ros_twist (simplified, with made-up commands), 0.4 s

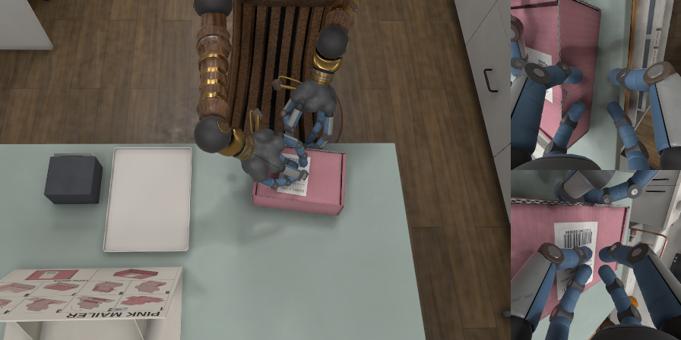R 560 -15 948, 0 74 -67, 71 47 52, 21, tips 0 -21 180, 20 0 179, 0 20 179, -21 -1 179. L 445 9 885, 59 -22 -78, -66 -69 -31, 57, tips 0 39 179, 39 0 179, 0 -38 179, -39 0 179. Base. Camera 1035 -171 2040, -40 4 -92, 2 100 4

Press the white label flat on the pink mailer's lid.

right_twist: {linear: {x: -0.001, y: 0.000, z: 0.042}, angular: {x: 0.00, y: 0.00, z: 0.00}}
right_gripper: {position: 0.021}
right_thumb: {thumb_x: 0.000, thumb_y: 0.001, thumb_z: -0.003}
right_index: {index_x: 0.000, index_y: 0.000, index_z: 0.000}
right_middle: {middle_x: 0.000, middle_y: 0.000, middle_z: 0.000}
right_ring: {ring_x: 0.002, ring_y: 0.004, ring_z: -0.001}
left_twist: {linear: {x: 0.000, y: 0.001, z: 0.000}, angular: {x: 0.00, y: 0.00, z: 0.00}}
left_gripper: {position: 0.058}
left_thumb: {thumb_x: 0.000, thumb_y: 0.000, thumb_z: 0.000}
left_index: {index_x: 0.000, index_y: 0.000, index_z: 0.000}
left_middle: {middle_x: 0.000, middle_y: 0.000, middle_z: 0.000}
left_ring: {ring_x: 0.000, ring_y: 0.000, ring_z: 0.000}
cmd_vel: {linear: {x: 0.000, y: 0.000}, angular: {z: 0.000}}
